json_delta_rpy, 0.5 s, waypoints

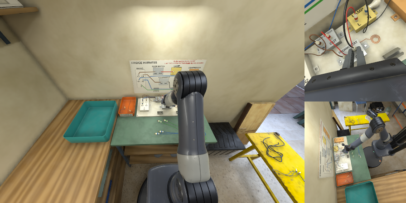R 650 5 70, 60 -18 -78, -28 -96 0, 11. Base. Head 0 45. Camera 23 154 728, 71 0 -71, 0 -100 0

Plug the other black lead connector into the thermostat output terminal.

{"arm": {"position": {"x": -0.5, "y": -1.7, "z": -9.1}, "grip": 0.00}, "base": {"forward": 0.0, "left": 0.1, "turn_left": 0.0}, "head": {"pan": -0.2, "tilt": 0.0}}
